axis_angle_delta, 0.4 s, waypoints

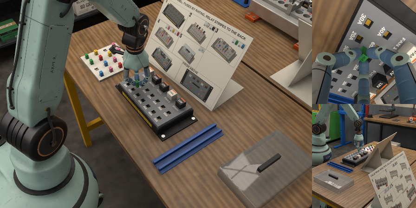R 387 68 90, 1 1 -100, 98 -20 0, 11, tips 0 -13 146, 11 6 146, -13 7 146. Base. Camera -138 -516 861, 48 45 -76, 68 -73 0

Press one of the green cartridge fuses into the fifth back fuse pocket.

position: 0.6 -8.7 -0.6; rotation: -0.30 0.04 0.95 1.1; gripper: 0.0; thumb: 0.0 0.7 -0.3; index: -0.9 -0.5 -0.5; middle: 1.0 -0.5 -0.6
base: -0.1 0.0 0.0
